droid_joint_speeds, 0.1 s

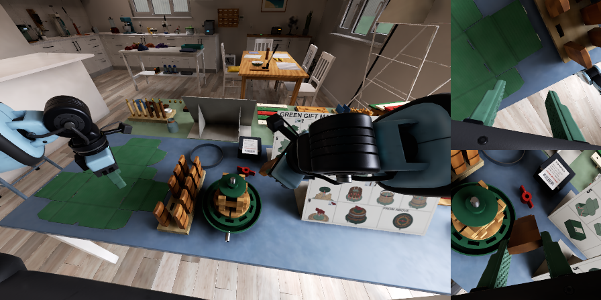R joints 126 37 -92 130 -114 81 36, 466 -92 288, 56 15 -81, 74 -53 41, 39. L joints 116 73 -88 118 -88 93 2, 422 366 222, 1 0 -100, -68 -73 0, 54. Torso joints 432. Base. Camera 183 9 589, 73 9 -67, 12 -99 0

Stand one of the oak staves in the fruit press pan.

[0.07, -0.62, -0.08, -0.48, 1.08, 0.32, 0.82, 0.77, 0.13, 0.02, 0.09, 0.04, 0.07, 0.11, 0.02, 0.51, -0.038, 0.000, 0.000, 0.00]
